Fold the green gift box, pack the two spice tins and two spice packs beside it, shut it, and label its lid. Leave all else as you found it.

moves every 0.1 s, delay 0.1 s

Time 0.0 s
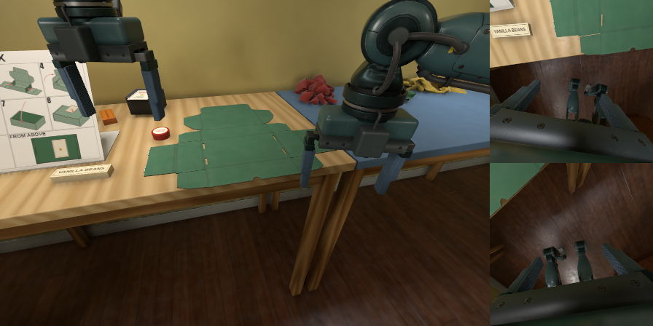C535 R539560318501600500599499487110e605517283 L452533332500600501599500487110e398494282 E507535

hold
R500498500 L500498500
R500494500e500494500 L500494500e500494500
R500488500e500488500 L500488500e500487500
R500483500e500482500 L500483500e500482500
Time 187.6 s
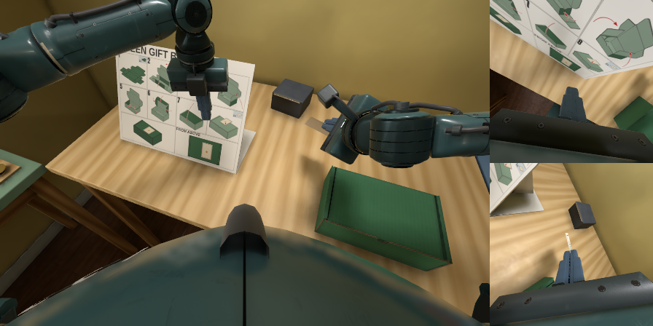C552 R545582343493558581542428555000e619530284 L479582351500600500600500499000e415537311 E500552

R492502520519478490500
R494502516514483493500
R497501510508490496500
hold
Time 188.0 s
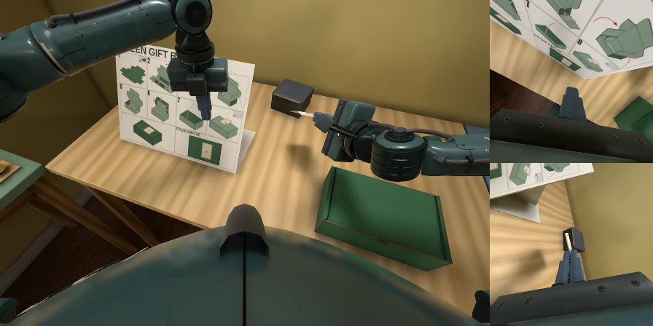C552 R541583351474539588515411544000e623536279 L479582351500600500600500499000e415537311 E500552

hold
hold
hold
hold
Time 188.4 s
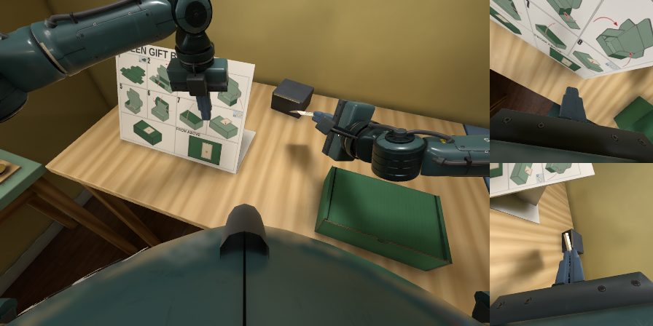C552 R541583351473538588514411543000e623536279 L479582351500600500600500499000e415537311 E500552

R501500500
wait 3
B499500496
B497500486
B495500472
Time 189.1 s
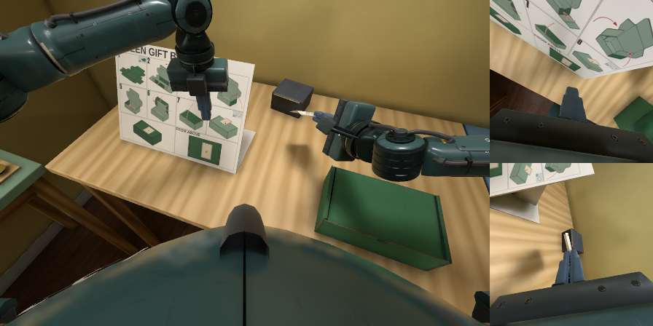C552 R542583351473539588515411543000e623536278 L479582351500600500600500499000e415537311 E500552

R501499499 B493501458
B491502446
B489502437
B488502432
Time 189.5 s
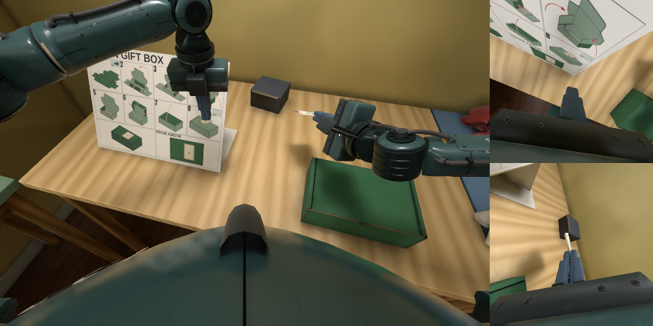C552 R542583351473539588515411543000e623536278 L479582351500600500600500499000e415537311 E500552

B488502429
B488502430
B489502433
B490501440
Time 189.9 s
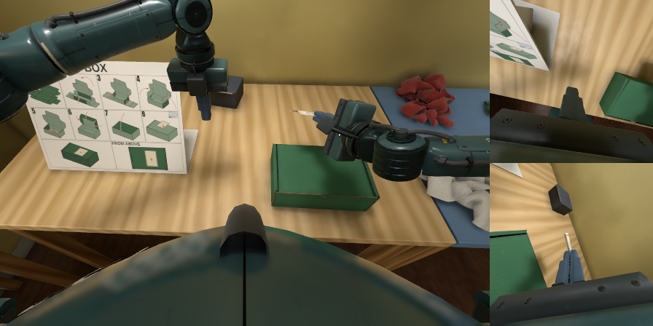C552 R542583351473538588515411543000e623536278 L479582351500600500600500499000e415537311 E500552

B491501450
B493501463
B496501476
B499500489
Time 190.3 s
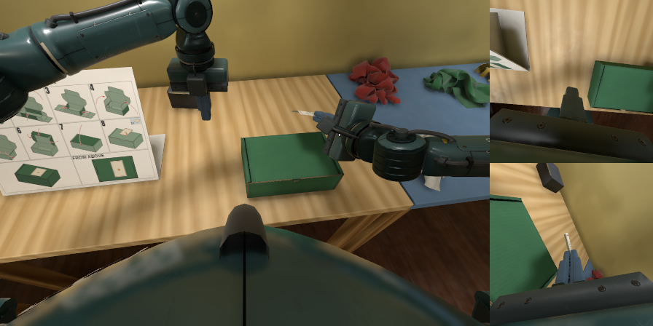C551 R542583351473538588515411543000e623536279 L478582351500600500600500499000e415537311 E500552

B500495489
B501486476
B501479460
B501475452
